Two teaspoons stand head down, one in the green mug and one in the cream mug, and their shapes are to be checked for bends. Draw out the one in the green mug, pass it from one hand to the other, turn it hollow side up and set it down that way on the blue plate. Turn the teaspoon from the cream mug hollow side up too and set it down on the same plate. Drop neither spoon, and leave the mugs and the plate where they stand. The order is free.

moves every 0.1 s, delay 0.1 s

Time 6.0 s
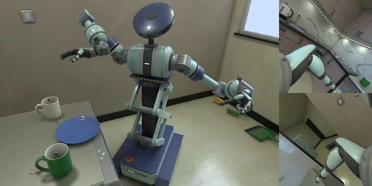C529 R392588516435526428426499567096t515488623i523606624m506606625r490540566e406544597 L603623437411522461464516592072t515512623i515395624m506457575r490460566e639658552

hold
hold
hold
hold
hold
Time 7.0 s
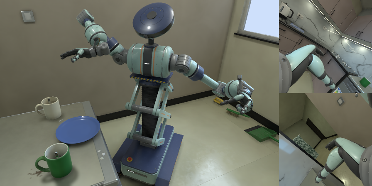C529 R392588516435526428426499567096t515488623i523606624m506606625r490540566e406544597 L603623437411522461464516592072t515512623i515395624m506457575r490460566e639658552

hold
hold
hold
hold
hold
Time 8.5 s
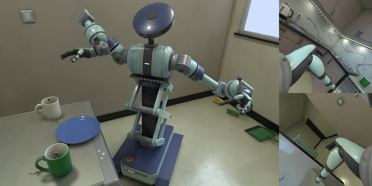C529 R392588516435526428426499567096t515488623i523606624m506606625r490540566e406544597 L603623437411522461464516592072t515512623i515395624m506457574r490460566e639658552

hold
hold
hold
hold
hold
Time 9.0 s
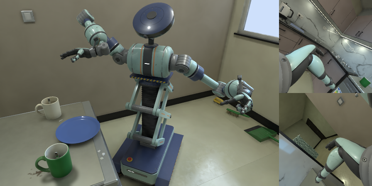C529 R392588516435526428426499567096t515488623i523606624m506606625r490540566e406544597 L603623437411522461464516592072t515512623i515395624m506457575r490460566e639658552

hold
hold
hold
hold
hold
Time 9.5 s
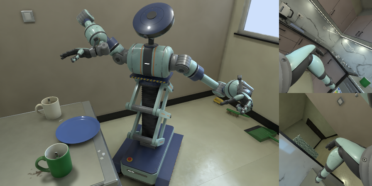C529 R392588516435526428426499567096t515488623i523606624m506606625r490540566e406544597 L603623437411522461464516592072t515512623i515395624m506457575r490460566e639658552

hold
hold
hold
hold
hold
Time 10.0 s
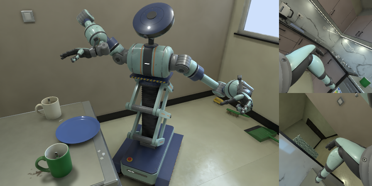C529 R392588516435526428426499567096t515488623i523606624m506606625r490540566e406544597 L603623437411522461464516592072t515512623i515395624m506457575r490460566e639658552

hold
hold
hold
hold
hold
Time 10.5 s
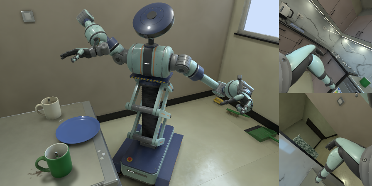C529 R392588516435526428426499567096t515488623i523606624m506606625r490540566e406544597 L603623437411522461464516592072t515512623i515395624m506457575r490460566e639658552

hold
hold
hold
hold
hold
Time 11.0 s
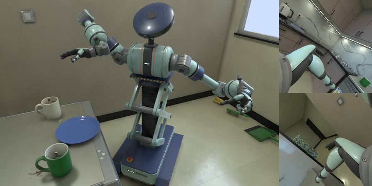C529 R392588516435526428426499567096t515488623i523606624m506606625r490540566e406544597 L603623437411522461464516592072t515512623i515395624m506457574r490460566e639658552

hold
hold
hold
hold
hold
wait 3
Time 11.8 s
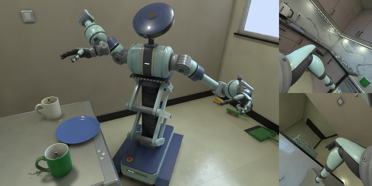C529 R392588516435526428426499567096t515488623i523606624m506606625r490540566e406544597 L603623437411522461464516592072t515512623i515395624m506457575r490460566e639658552

hold
hold
hold
hold
hold
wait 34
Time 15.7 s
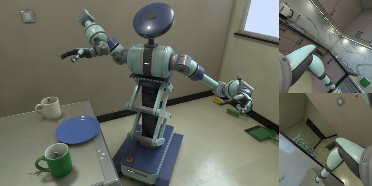C529 R392588516435526428426499567096t515488623i523606624m506606625r490540566e406544597 L603623437411522461464516592072t515512623i515395624m506457575r490460566e639658552

hold
hold
hold
hold
hold
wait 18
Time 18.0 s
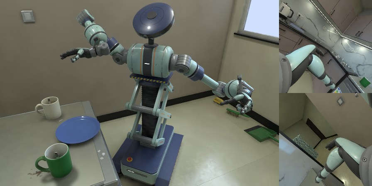C529 R392588516435526428426499567096t515488623i523606624m506606625r490540566e406544597 L603623437411522461464516592072t515512623i515395624m506457575r490460566e639658552

hold
hold
hold
hold
hold
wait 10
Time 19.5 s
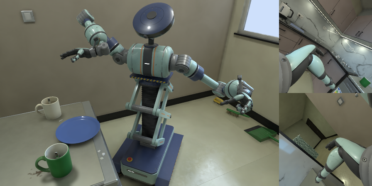C529 R392588516435526428426499567096t515488623i523606624m506606625r490540566e406544597 L603623437411522461464516592072t515512623i515395624m506457575r490460566e639658552

hold
hold
hold
hold
hold
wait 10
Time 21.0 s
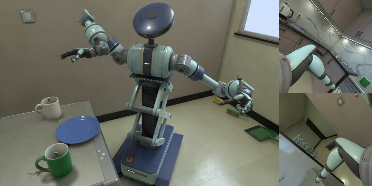C529 R392588516435526428426499567096t515488623i523606624m506606625r490540566e406544597 L603623437411522461464516592072t515512623i515395624m506457575r490460566e639658552

hold
hold
hold
hold
hold
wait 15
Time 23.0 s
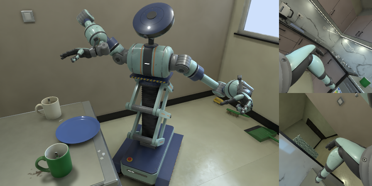C529 R392588516435526428426499567096t515488623i523606624m506606625r490540566e406544597 L603623437411522461464516592072t515512623i515395624m506457575r490460566e639658552

hold
hold
hold
hold
hold
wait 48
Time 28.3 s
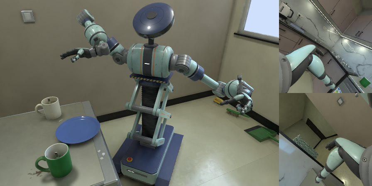C529 R392588516435526428426499567096t515488623i523606624m506606625r490540566e406544597 L603623437411522461464516592072t515512623i515395624m506457575r490460566e639658552

hold
hold
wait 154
R487501498498495500500t500502500i500495501m500498500
R473503494497490499500t500505501i500492501m500495500
R459506491496486498500t500508501i500490501m500492500
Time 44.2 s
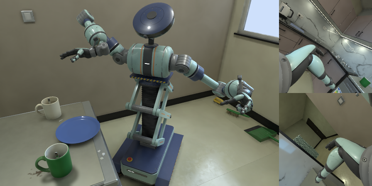C529 R390588516437525426424500565096t515488623i523604625m506606625r490540566e404545599 L603623437411522461464516592072t515512623i515395624m506457574r490460566e639658552

R450508489495484498500t500509501i501490500m500490500
R446508488494482498500t500510500i501490500m500489500
R445508489493482499500t500510500i500490500m500489500
R447507493493482499500t500511500i500490500m500489500e479561529
R451507495493483498500t500511500i500489500m501490500e489546521 L500499501
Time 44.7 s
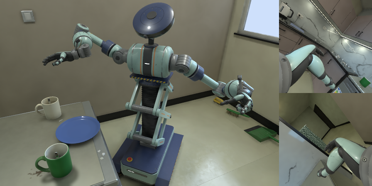C529 R366592508462519409409508540071t515503624i524587626m506590625r490540566e388573620 L603623437411522461464516592072t515512623i515395624m506457574r490460566e639658552

R458504497491483497500t500511500i500489500m501490500e497526515
R465503500490484496500t500511500i500489500m500489500
R472501505489485494500t500510500i500495500m500489500
R478500509488486493500t500510500i500495500m500495500
R482499512487487493500t500503500i500496500m500495500e495527505
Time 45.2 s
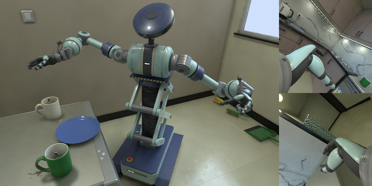C529 R347593504492504400402518509037t515519624i524571626m506573625r490540566e388585632 L603623437411522461464516592072t515512623i515395624m506457574r490460566e639658552

R485499512487488493500t500503500i500497500m500496500e493533503
R486499511487488492500t500502499i500498499m500498499e492533499
R487499511488488492500t501509498i499495499m500496499r500500498e492530496
R488499510488488493500t500501500i500501500m500499500r500500499
R488498509488489493500t500502500i500499500m500498500
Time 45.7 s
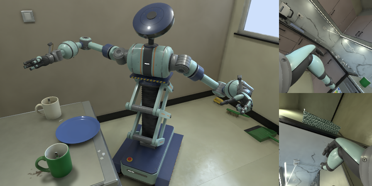C529 R339592509514481403407530481024t515527624i524566625m506568625r490540566e388597638 L603623437411522461464516592072t515512623i515395624m506457574r490460566e639658552

R488499507488489493500t499497501i500502500m500501500r500500501
R487498506487489492500i500501500m500501500e490518482
R488496502486490491500e488509477
R487494497485492490500
R489492487485495489500
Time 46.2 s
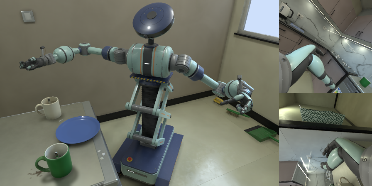C529 R332590512528456415418535455025t515527624i523567625m506567625r490540566e385607635 L603623437411522461464516592072t515512623i515395624m506457574r490460566e639658552

R489490480485497488500
R490488473486499487500
R491487470486501486500
R493487468486502485500
R493488468487503485500
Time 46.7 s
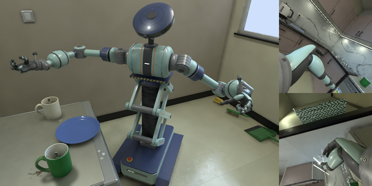C529 R326583500518428433430538440026t515526624i523567625m506567625r490540566e378609616 L603623437411522461464516592072t515512623i515395624m506457574r490460566e639658552

R492487467487502485500
R492487467486502485500
R493486468486502486500
R494487468486502486500
R496487469487502485500
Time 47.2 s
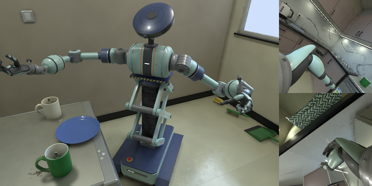C529 R321576484498413450437540433026t515526624i523567625m506567625r490540566e376611599 L603623437411522461464516592072t515512623i515395624m506457574r490460566e639658552

R499489472488503484500
R503491477488503484500
R507494481489503484500
R513497485490504483500
R517501490491504482500
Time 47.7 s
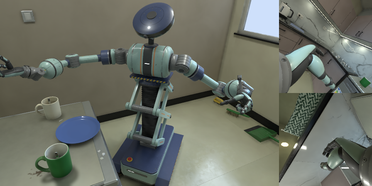C529 R320572470472409470446541427026t515526624i523567625m506567625r490540566e377613580 L603623437411522461464516592072t515512623i515395624m506457574r490460566e639658552

R520503493492504482500
R521504495492504482500e507500476
R522504495492504482500e508499473
R522503495492504482500e509500471
R521504494492504483500e510500471
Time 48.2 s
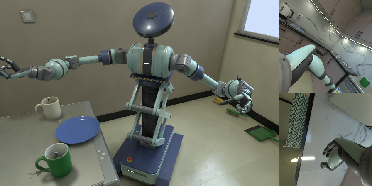C529 R328574466442420486455546424026t515526624i523567625m506567625r490540566e379612571 L603623437411522461464516592072t515512623i515395624m506457574r490460566e639657552

R521504494492504483500
R521502495492504482500
R521501495492504482500
R521502495492504483500
R520503495492504483500
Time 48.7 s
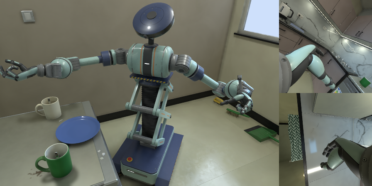C529 R338577463419441500465548420026t515526624i523567625m506567625r490540566e383611561 L603623437411522461464516592072t515512623i515395624m506457574r490460566e639658552

R515502497495503487500
hold
R501499502
hold
hold
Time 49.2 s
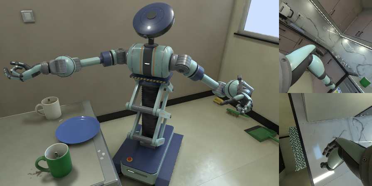C529 R344579461410457507470549418026t515526624i523567625m506567625r490540566e386610554 L603623437411522461464516592072t515512623i515395624m506457574r490460566e639658552

hold
hold
R501498503499500500500
hold
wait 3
R508501499497502493500
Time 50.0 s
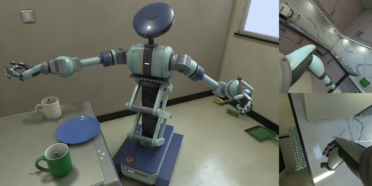C529 R344578461410457507470548417026t515526624i523567625m506567625r490540566e386610554 L603623437411522461464516592072t515512623i515395624m506457574r490460566e639658552

R516502496494503486500
R522502494492504483500
R521502495492504482500
R520502495492504482500
R519502496492504482500
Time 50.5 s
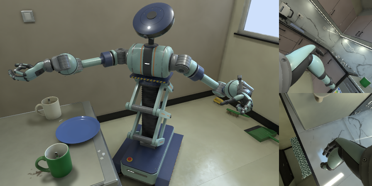C529 R351581459403479515477546414026t515526624i523567625m506567625r490540566e391609546 L603623437411522461464516592072t515512623i515395624m506457574r490460566e639658552

R519502496493504483500
R519502495493504483500
R519502495492504482500e520489479
R519502496492504482500
R518501497492504483500
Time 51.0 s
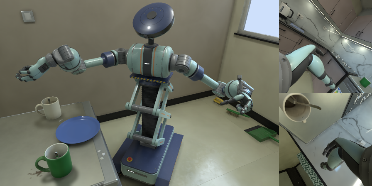C529 R361584456404517523485539409026t515526624i523567625m506567625r490540566e400604535 L603623437411522461464516592072t515512623i515395624m506457574r490460566e639658552

R519503496492504483500
R518503496492504483500
R518503496492503482500
R517502496492503482500
R517503496493504483500
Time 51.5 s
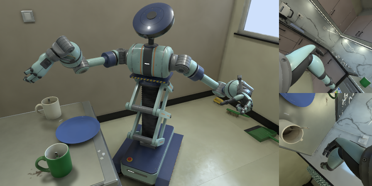C529 R371587453416549524491530405026t515526624i523567625m506567625r490540566e406601529 L603623437411522461464516592072t515512623i515395624m506457574r490460566e639658552

R518503496493504483500
R518503497492504482500
R517503497492504482500
R516504497492504483500
R517504497492504483500
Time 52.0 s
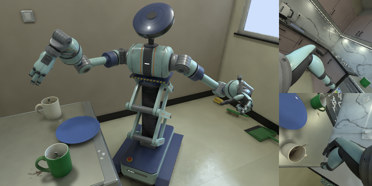C529 R380590450436574521493521403026t515526624i523567625m506567625r490540566e410599526 L603623437411522461464516592072t515512623i515395624m506457574r490460566e639658552

R517505497493504483500
R517504497493504482500
R516506497493503483500
R512516499493503484500
R507527500494503487500
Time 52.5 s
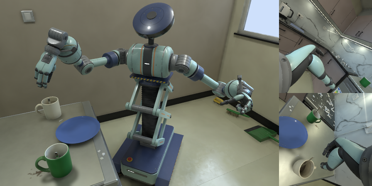C529 R389593447464592513491511401026t515526624i523567625m506567625r490540566e413600525 L603623437411522461464516592072t515512623i515395624m506457574r490460566e639658552

R501529502496502492500
R498525503498501496500
R499515504
hold
hold
